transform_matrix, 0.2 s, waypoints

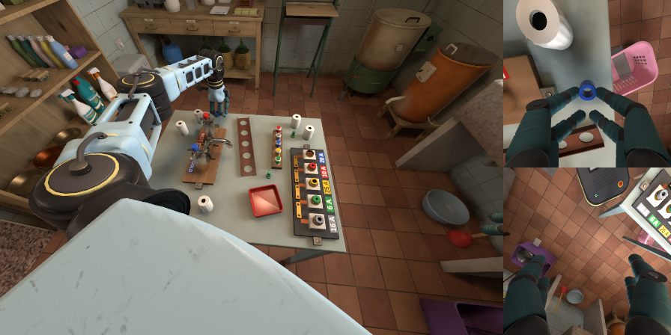R 388 -320 255, 0 0 -100, 38 93 0, 112, tips 19 -66 131, 19 66 131, -19 66 131, -19 -66 131. L 546 516 37, 0 0 -100, 94 35 0, 19, tips 19 18 131, 19 -17 131, -19 -9 129, -19 11 129. Base. Head 35 57. Camera 111 41 548, 44 31 -84, 57 -82 0
right matrix: -0.926 0.377 -0.001 0.388 0.377 0.926 -0.002 -0.320 0.001 -0.003 -1.000 0.255; gripper: 0.112; thumb: 0.019 -0.066 0.131; index: 0.019 0.066 0.131; middle: -0.019 0.066 0.131; ring: -0.019 -0.066 0.131
left matrix: -0.345 0.938 0.001 0.546 0.938 0.345 0.000 0.516 0.000 0.001 -1.000 0.037; gripper: 0.019; thumb: 0.019 0.018 0.131; index: 0.019 -0.017 0.131; middle: -0.019 -0.009 0.129; ring: -0.019 0.011 0.129
base: 0.000 0.000 0.000
head: 0.610 0.995

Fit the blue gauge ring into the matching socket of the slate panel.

right matrix: -0.926 0.377 -0.002 0.388 0.377 0.926 -0.001 -0.320 0.001 -0.002 -1.000 0.255
left matrix: -0.347 0.938 -0.001 0.545 0.938 0.347 -0.001 0.516 0.000 -0.001 -1.000 0.057; gripper: 0.004; thumb: 0.019 0.013 0.129; index: 0.019 -0.008 0.128; ring: -0.019 0.010 0.128
